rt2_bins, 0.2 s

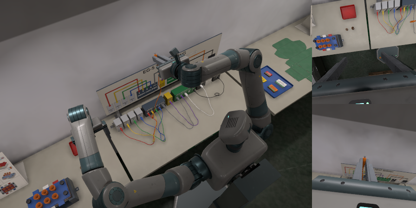R 498 142 833, 92 0 -38, 0 -100 0, 10. L 428 551 542, 0 0 -100, 0 -100 0, 128. Base. Camera -134 508 1513, 50 -28 -82, -53 -85 -4

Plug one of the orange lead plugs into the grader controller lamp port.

0 129 127 134 128 126 128 255 128 128 128 128 128 128 0 128 128 128
